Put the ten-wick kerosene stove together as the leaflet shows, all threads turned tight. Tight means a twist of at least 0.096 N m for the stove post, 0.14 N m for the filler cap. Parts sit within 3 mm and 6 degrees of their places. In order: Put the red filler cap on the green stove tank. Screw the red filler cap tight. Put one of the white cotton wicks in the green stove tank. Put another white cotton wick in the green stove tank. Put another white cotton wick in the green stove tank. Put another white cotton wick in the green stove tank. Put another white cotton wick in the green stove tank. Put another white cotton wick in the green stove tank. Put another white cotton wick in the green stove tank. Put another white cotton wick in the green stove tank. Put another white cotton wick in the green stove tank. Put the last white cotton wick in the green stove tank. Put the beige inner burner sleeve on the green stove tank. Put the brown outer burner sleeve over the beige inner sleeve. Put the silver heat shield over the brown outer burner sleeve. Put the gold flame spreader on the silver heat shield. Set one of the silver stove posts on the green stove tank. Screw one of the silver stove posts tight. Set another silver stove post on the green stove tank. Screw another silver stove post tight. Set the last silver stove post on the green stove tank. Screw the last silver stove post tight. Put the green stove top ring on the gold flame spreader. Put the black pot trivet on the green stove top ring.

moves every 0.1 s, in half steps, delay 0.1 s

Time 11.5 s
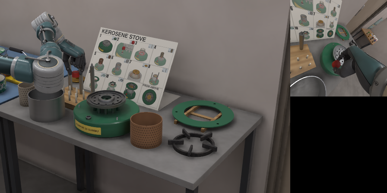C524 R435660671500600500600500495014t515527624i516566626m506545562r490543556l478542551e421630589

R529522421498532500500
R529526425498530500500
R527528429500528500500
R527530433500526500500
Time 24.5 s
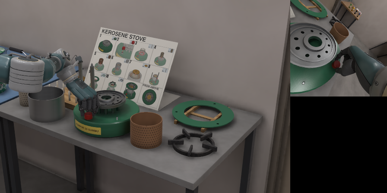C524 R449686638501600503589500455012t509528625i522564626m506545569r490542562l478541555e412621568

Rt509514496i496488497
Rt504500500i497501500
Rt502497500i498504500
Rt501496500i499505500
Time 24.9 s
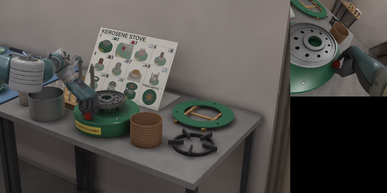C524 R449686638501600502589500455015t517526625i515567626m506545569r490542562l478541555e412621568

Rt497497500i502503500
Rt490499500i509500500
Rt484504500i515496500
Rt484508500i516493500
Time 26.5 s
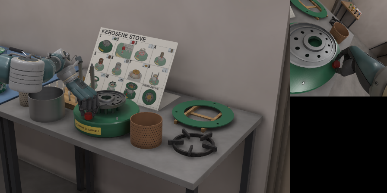C524 R449687638501600503589500455012t509528625i521564626m506545569r490542562l478541555e412621568

Ri498488497
Rt503499500i497503500
Rt502496500i498505500
Rt500496500i500505500
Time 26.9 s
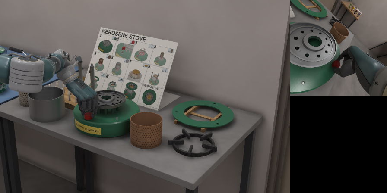C524 R449686638501600503589500455016t517526625i515567626m506545569r490542562l478541555e412621568

Rt493498500i506502500
Rt486502500i513498500
Rt482507500i516493500
Rt488509500i512492500
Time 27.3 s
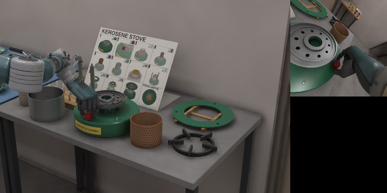C524 R449686639501600503589500455018t507524625i524569626m506545569r490542562l478541555e412621568

Rt497510499i503491499
Rt506512499i496489498
Rt510512499i493487497
Rt511507500i494491498
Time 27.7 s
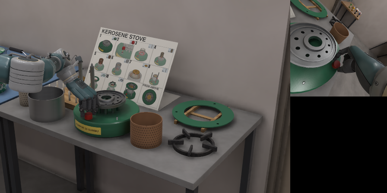C524 R449686639501600503589500455003t500534625i531559625m506545569r490542562l478541555e412621568

hold
Ri494492497
Rt510508499
Rt511508498i495491496
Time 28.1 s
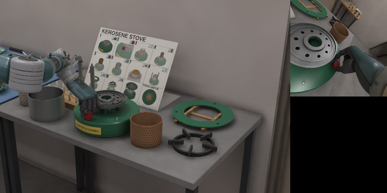C524 R449686639501600503589500455006t502532625i528560626m506545569r490542562l478541555e412621568

Ri495491496
Rt511509498i495491496
Ri494491497
hold
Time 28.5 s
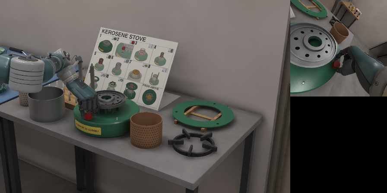C524 R449686638501600503589500455010t506530625i526563626m506545569r490542562l478541555e412621568

Rt501499500i499502500
Rt498497499i502504499
Rt498496499i503504499
Rt497498500i504502500
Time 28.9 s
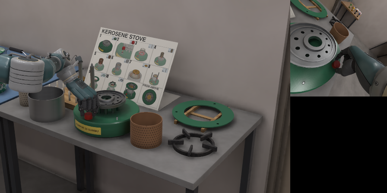C524 R449686639501600503589500455014t506527625i525566625m506545569r490542562l478541555e412621568

Rt494501500i505499500
Rt493505500i506496500
Rt494506500i506495500
Rt499507500i502494500
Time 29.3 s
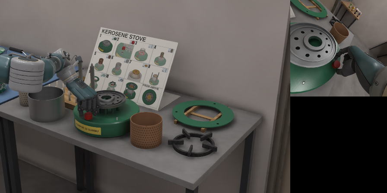C524 R449686639501600503589500455013t499528625i531565625m506545569r490542562l478541555e412621568

Rt505509500i496491499
Rt510512499i493488497
Rt511508499i493490497
hold
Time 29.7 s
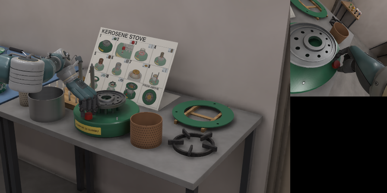C524 R449686639501600503589500455003t501534625i530559625m506545569r490542562l478541555e412621568

Rt510507500
Ri496491498
Ri496491497
Rt509508499
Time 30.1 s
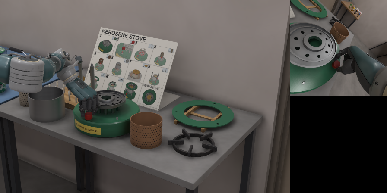C524 R449686639501600503589500455005t502532625i529560626m506545569r490542562l478541555e412621568

hold
hold
hold
Rt507512498i495490496
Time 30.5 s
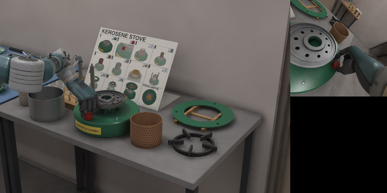C524 R449686638501600503589500455006t503532625i529560626m506545569r490542562l478541555e412621568

Rt503507499i497494498
Rt498501500i501501500
Rt497497500i504504500
Rt499495500i501505500
Rt505493500i495507500
Rt512493500i489507500
